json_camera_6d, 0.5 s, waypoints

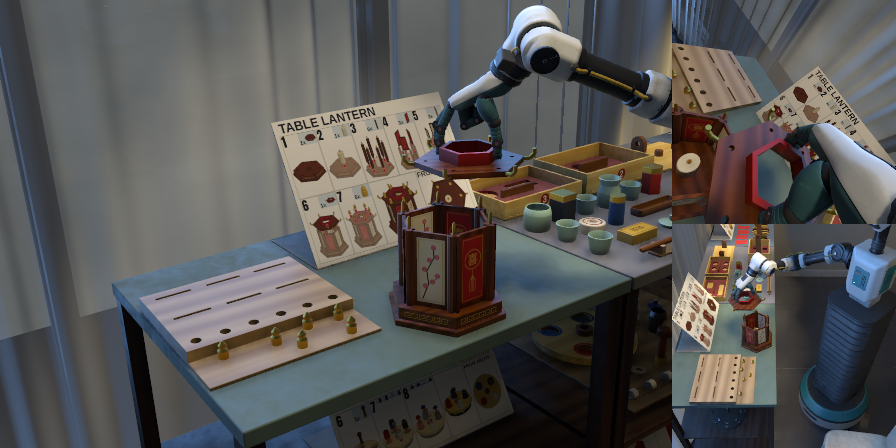R 230 -129 1326, 5 93 36, -87 -14 47, 85, tips 15 -2 124, 24 97 125, 6 97 125, -10 42 56, -22 42 51. Base. Camera 611, -5 -93 -36
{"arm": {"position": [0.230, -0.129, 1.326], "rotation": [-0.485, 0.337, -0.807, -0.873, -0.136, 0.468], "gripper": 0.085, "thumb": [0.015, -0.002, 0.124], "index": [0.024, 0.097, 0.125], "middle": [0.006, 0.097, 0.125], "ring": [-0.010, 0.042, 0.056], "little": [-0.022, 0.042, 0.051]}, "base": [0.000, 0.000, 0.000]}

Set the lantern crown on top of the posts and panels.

{"arm": {"position": [0.189, -0.096, 1.253], "rotation": [-0.772, 0.265, -0.578, -0.634, -0.247, 0.733], "gripper": 0.070, "thumb": [0.017, 0.022, 0.125], "index": [0.023, 0.084, 0.126], "middle": [0.006, 0.086, 0.125], "ring": [-0.011, 0.042, 0.056], "little": [-0.022, 0.042, 0.051]}, "base": [0.000, 0.000, 0.000]}
